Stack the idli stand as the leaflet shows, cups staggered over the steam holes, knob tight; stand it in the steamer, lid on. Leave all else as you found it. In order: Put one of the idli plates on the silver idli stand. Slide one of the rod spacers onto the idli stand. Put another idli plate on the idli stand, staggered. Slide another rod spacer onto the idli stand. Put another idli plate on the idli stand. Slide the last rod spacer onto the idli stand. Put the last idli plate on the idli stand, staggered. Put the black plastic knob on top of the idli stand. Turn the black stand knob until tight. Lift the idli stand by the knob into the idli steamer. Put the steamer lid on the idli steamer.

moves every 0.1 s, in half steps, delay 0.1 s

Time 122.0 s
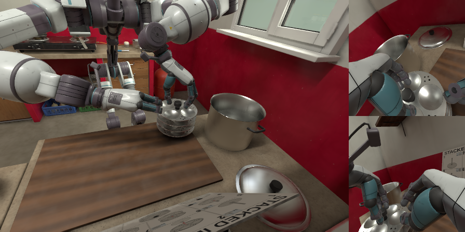C535 R490577370567554551572469438014t521541653i534575655m509575655e323544380 L512581390500600499401500514048t521477653i534408655m509408655e558491475

L498500499500504500500t500493500i500507500m500507500
L499500502500506500500t500490500i500510500m500510500
L499500502500508500500t500489500i500511500m500511500
L499500502500508500500t500490500i500506500m500505500
L500500500500508500500t500497500i500506500m500505500
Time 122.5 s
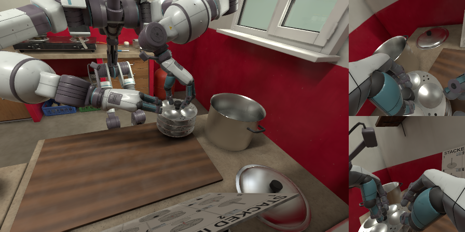C535 R490577370567554551572469438014t521541653i534575655m509575655e323544380 L511581390500600499402500518026t521466653i534419655m509419655e559491475

L500500500500508500500t500499499i499504499m500502499
L500500500500510500500t501487496i498510497m500508497
L500502500500530500500t503475492i498514495m500512495e514492524
L500502500500568500500t503471490i498516495m499513494
L501500503498598499500t503471490i498517495m499514494e552496593
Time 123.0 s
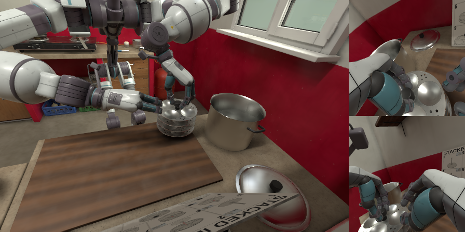C535 R490577370567554551572469438014t521541653i534575655m509575655e323544380 L511581390500600500406500534021t521463653i534422655m509422654e560490478

L501502503498612499500e557506608
L502502504499612502500e550506608
L501502503499606502500
L501502503499598502500e529504580
L501504503499582502500t503474491i497516495m500513495e516486556
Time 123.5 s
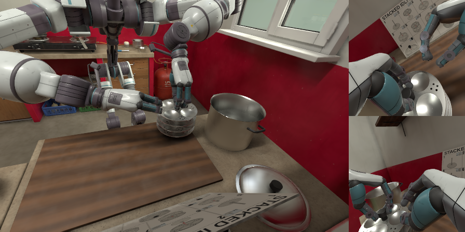C535 R490577370567554551572469438014t521541653i534575655m509575655e323544380 L511581390501600500471500596020t521462652i535422655m508422654e571490500

L501502503498570503500
L501502503499562502500t504475492i497515495m500512495e503486523
L502502501501558503500t504476492
L503502499502556501500t503477492i497514495m499512495
L503502499501552503500t503477493e501506498
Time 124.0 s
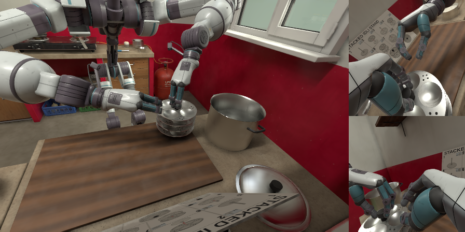C535 R490577370567554551572469438014t521541653i534575655m509575655e323544380 L511581391501600500529500596021t521463652i535422655m509422654e573487509

L504502500500552500500
L503502499500552500500
L503502499502556501500e512568491
L504502500502562501500
L503502499502568501500e501560470
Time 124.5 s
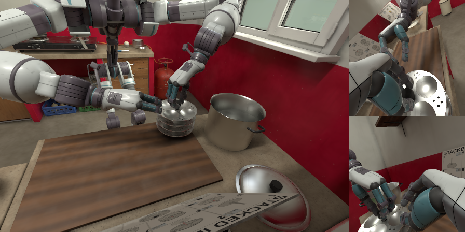C535 R490577370567554551572469438014t521541653i534575655m509575655e323543380 L511581391501600499569500572021t522463653i535422655m508422654e575495508

L504504498502578501500
L502504497503590499500e481546430
L501504498503602499500
L501504498501608498500t503476492i497516495e460528399
L499504497503614499500e449518391
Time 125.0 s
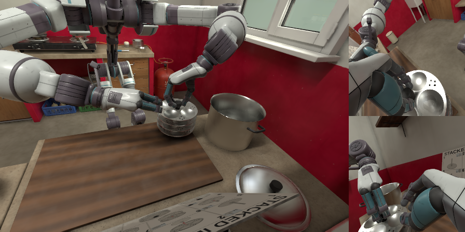C535 R490576370567554550572469438014t521541653i534575655m509575655e323543381 L512581390500600498600500505021t522463653i535422655m508423654e572508495

L499504497502616497500
L498504499502616497500t503475492e438502393
L498504499503614495500
L498504499503600495500t501484495i498510497m500507497e445490421
L498504499503564495500t500497500i500501500m500501500
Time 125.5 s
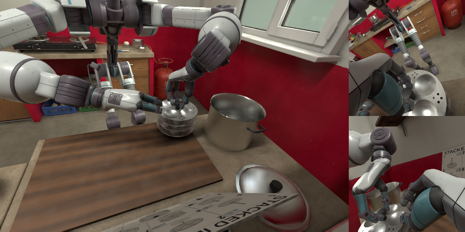C535 R490577370567554551572469438014t521541653i534575655m509575655e323544380 L512581390499600498560499420020t522463653i535422655m508423654e560511472

L498502499502530497500t500501500i500499500m500499500
L500502500501512498500
L500502500501504498500t500500499i500499500m500499500
L500500500501492498500t500501500i500499500m500499500
L500500500501468498500t500504500i500496500m500495500e511498513
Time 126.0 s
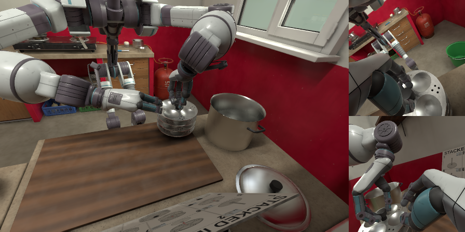C535 R490577370567554551572469438014t521541653i534575655m509575655e323544380 L512581390500600499541499409025t522465653i535419655m508421654e555510466

L502500501500430500500t500508500i499491499m500490500
L503500502499398502500t500510500i499488499m501488500e549506566
L505500503500384504500i499491500
L503498502500380504500i500496500e561498601
L502498501498380503500
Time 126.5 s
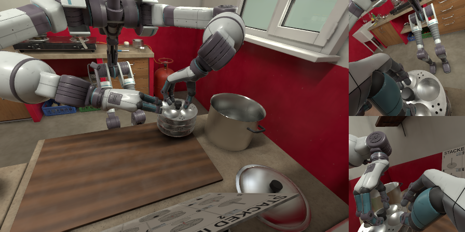C535 R490577370567554551572469438014t521541653i534575655m509575655e323544380 L512581390501600500591499458047t522475653i534407654m509408654e563510477

L502496501498384503500i500501500e552480612
L501496503497392505500
L501496503495400504500e530458590
L498498503495412504500
L497496501496424502500e507440551
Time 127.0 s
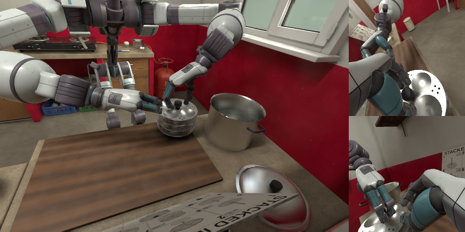C535 R490577370567554551572469438014t521541653i534575655m509575655e323544380 L512581390501600501587499549048t522476653i534408654m509408654e574505501

L497498501498432503500
L498498499497436501500
L499498502497442501500
L498498503497448501500e486444504
L498500503499450502500e496476507
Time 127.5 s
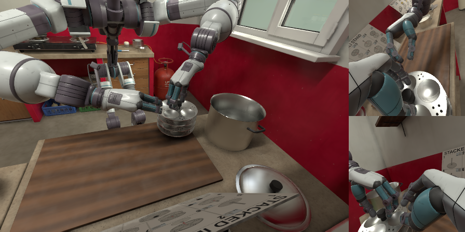C535 R490577370567554551572469438014t521541653i534575655m509575655e323544380 L512581391500600500548500588048t522476653i534408654m509408654e573489508

L499500502500450500500e507512509
L500502500500442500500e511538504
L501500498500434500500
L498500499498428499500
L497498498499420497500
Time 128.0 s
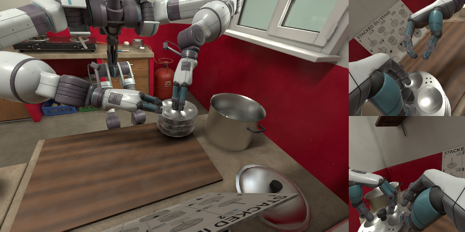C535 R490577370567554551572469438014t521541653i534575655m509575655e323544380 L512582391499600500499500600048t522476653i534408654m509408654e574490509

L498498499501410498500e479502437
L497500498501400498500e466490412
L499500497501392498500e453484395
L497502498501384498500
L498502499504382498500e438500382
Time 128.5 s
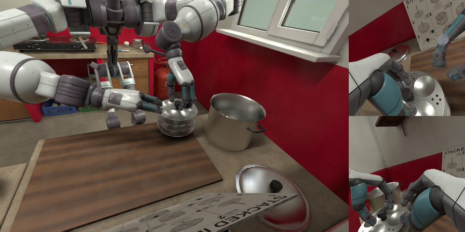C535 R490577370567554551572469438014t521541653i534575655m509575655e323544380 L511581391498600499426499567048t522476653i534408654m509408654e569491493

L497502498504396498500
L498498499505436496500
hold
hold
hold
